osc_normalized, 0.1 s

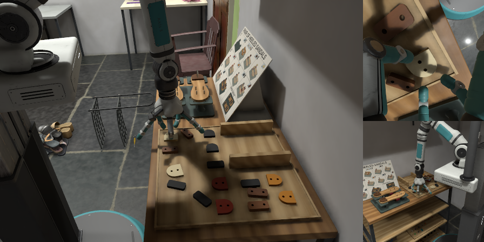R 428 52 838, 0 0 -100, 14 99 0, 59, tips 0 -37 139, 113 -37 129, 22 30 139, -22 30 139, -113 -36 129. Base. Camera 297 -762 1442, 17 81 -56, 97 -24 -4

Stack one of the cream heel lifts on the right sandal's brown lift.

[0.001, -0.001, -0.025, 0.000, 0.000, 0.000, 0.26, 0.000, 0.000, 0.000, 0.000, 0.000, 0.000, 0.000, 0.000, 0.000, 0.000, 0.000, 0.000, 0.000, 0.000, 0.000, 0.000, 0.000, 0.000]
